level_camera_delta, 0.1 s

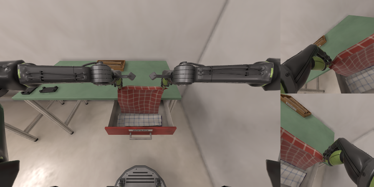R 135 352 417, -1 98 21, 1 -21 98, 0, tips 15 36 125, 22 50 125, 4 49 126, -13 47 121, -28 49 110. L -119 353 416, 0 98 21, 0 21 -98, 0, tips 16 -40 125, 23 -52 126, 4 -48 125, -13 -47 122, -28 -49 109. Base. Head 0 45. Camera 1418, 0 71 71, 100 0 0

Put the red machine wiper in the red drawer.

R500509486500500500500t504532485i498483492m501490495r500500500l500500500 L500509487500500500500t503467484i496519491m500507495r500500500l500499500 B500500500
